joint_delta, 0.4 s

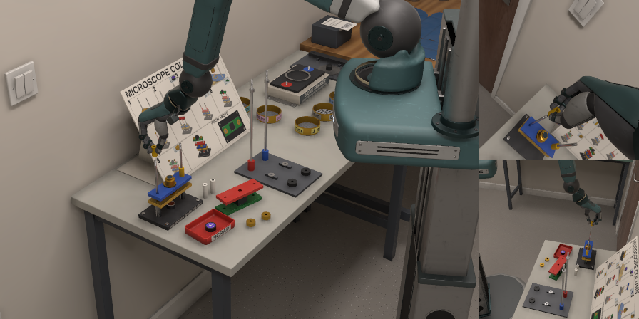R joints 23 64 102 -24 0, 584 -203 221, 2 0 -100, 92 -39 2, 4, tips 15 37 124, 25 56 125, 7 57 125. Torso joints 922. Base. Camera 172 1423 1220, 10 -84 -53, -99 -12 0

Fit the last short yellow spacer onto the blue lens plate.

R500519492482499496t502511496i498493497m500496499 B500500500
